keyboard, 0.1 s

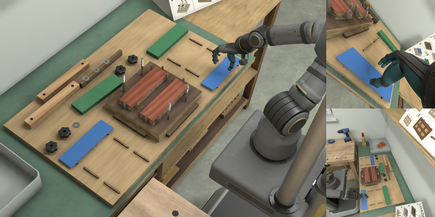R 292 1261 1241, 0 100 0, -80 0 60, 46, tips 12 10 105, 18 68 105, 4 69 105. Base. Camera 1326, 5 78 63, 100 -6 0

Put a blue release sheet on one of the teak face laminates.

> d1 f9
